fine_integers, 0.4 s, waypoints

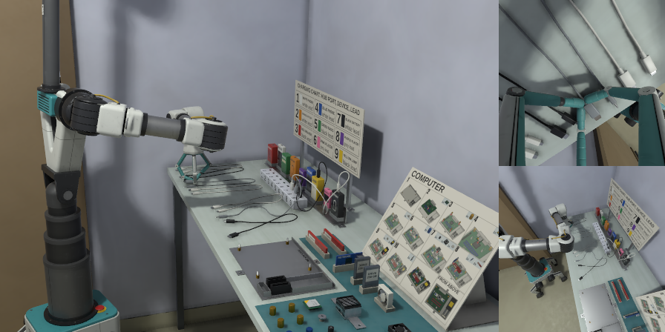R 534 -17 -16, 0 1 -100, -100 -1 0, 3, tips 0 -2 165, 11 5 167, -9 4 167. Base. Camera -619 -1906 796, 57 76 -31, 80 -60 1
53408,-1728,-1559,-22331,22054,65,339,0,-214,16487,1108,480,16653,-936,369,16693,0,0,0

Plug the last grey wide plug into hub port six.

53426,-1645,1625,-22323,22050,58,0,0,-67,16404,567,312,16437,-366,203,16463,11,2,0
